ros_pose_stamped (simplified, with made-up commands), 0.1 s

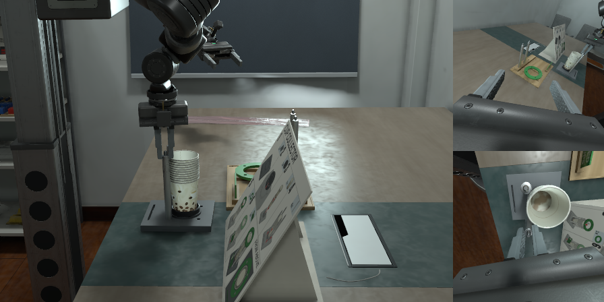R 255 -302 189, 0 0 -100, 100 9 0, 15. L 426 324 284, 40 -86 -31, -91 -42 2, 88. Base. Camera 352 -1556 625, 4 94 -33, 100 -4 -1
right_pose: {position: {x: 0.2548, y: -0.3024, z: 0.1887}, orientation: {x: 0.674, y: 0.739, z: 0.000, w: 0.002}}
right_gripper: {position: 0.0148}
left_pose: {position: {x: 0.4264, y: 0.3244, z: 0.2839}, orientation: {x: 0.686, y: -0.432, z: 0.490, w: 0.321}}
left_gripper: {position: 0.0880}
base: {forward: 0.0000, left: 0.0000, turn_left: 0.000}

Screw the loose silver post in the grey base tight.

right_pose: {position: {x: 0.2549, y: -0.3024, z: 0.1857}, orientation: {x: 0.835, y: 0.550, z: -0.001, w: 0.002}}
right_gripper: {position: 0.0000}
left_pose: {position: {x: 0.4268, y: 0.3243, z: 0.2840}, orientation: {x: 0.686, y: -0.432, z: 0.490, w: 0.320}}
